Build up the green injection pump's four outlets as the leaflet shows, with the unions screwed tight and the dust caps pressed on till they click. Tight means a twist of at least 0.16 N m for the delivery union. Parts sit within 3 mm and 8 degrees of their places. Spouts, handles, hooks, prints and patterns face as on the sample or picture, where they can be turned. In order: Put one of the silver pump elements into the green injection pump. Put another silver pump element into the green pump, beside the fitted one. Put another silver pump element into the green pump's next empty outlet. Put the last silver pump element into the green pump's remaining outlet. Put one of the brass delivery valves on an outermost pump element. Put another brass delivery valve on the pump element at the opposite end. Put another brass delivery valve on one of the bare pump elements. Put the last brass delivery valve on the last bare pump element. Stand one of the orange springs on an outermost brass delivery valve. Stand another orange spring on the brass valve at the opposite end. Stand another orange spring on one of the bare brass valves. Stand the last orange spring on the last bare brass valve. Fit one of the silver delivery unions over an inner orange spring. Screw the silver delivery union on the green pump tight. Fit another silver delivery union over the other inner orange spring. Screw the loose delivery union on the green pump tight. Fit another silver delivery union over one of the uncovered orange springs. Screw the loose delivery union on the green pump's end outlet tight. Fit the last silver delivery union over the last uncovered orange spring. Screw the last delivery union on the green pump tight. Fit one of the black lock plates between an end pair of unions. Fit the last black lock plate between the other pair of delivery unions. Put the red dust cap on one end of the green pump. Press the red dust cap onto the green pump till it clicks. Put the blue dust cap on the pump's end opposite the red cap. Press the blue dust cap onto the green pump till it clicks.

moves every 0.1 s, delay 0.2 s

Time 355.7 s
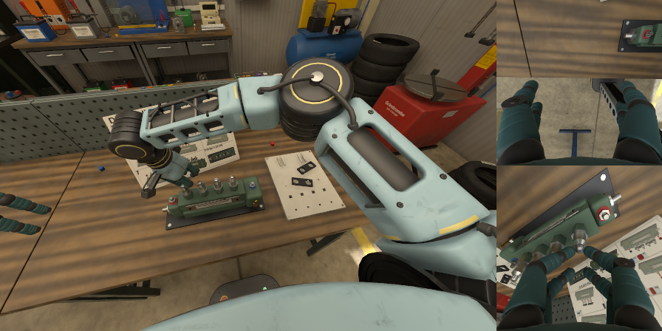C551 R453602319506597524403500524009t518488631i519513632m481512631r481487631e525532306 L390570272500600500597500522112t519566631i519434631m481434631r481566631e376549205 E487552

Rt500513493i500480490m500484491r500516492
Rt501518491i500473485m500478487r500522487
Rt501515493i500477488m500484491r500516491
Ri500476488
Rt500515493m500484491r500516491
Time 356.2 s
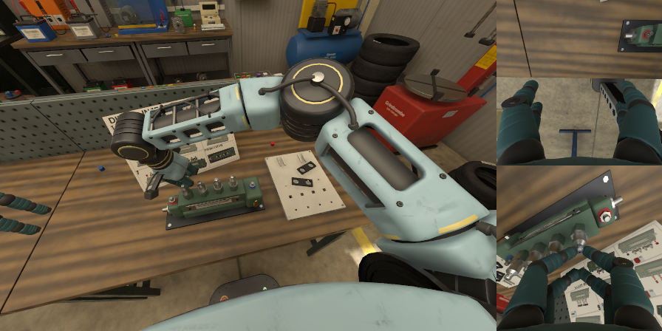C551 R453603319506597524403500523005t519490630i519512631m481505628r481494628e525532306 L390570272500600500597500522112t519566631i519434631m481434631r481566631e376549205 E487552

Ri500476487
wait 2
R502499498500507500500
R503499497500516500500
R505499496500532500500
R506499495500547500500e485502491
R507499493500561500500e482504490
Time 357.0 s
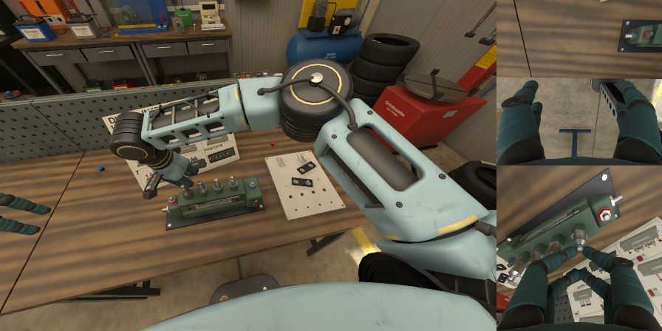C551 R453603319508597523406500533005t518490630i519511631m481505628r481494628e524533305 L390570272500600500597500522112t519566631i519434631m481434631r481566631e376549205 E487552

R506499492501569500500e483507490
R505499490501572500500e484509492
R503499490500574500500e488510494
R501499490500574500500e492509496
R499499490500575500500e496507499
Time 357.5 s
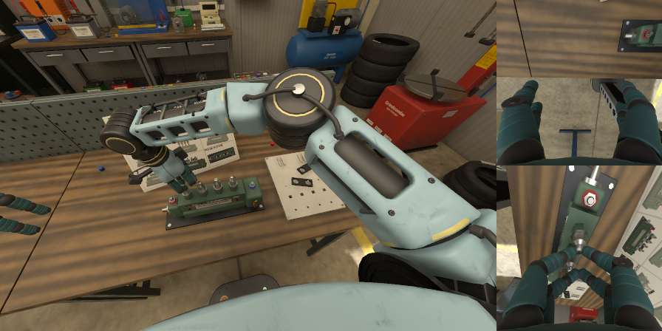C551 R456603316523597509466500594005t518490630i519511631m481505628r481494628e518535302 L390570272500600500597500522112t519566631i519434631m481434631r481566631e376549205 E487552

R497499491500575500500e501507503
R496499492500574500500e506503506
R495499494500571500500e510500508
R494499496500566500500t500512495i500482492m500488494r500512494e513497508
R495499498500553500500t500504498i500494497m500496498r500504498e512496507
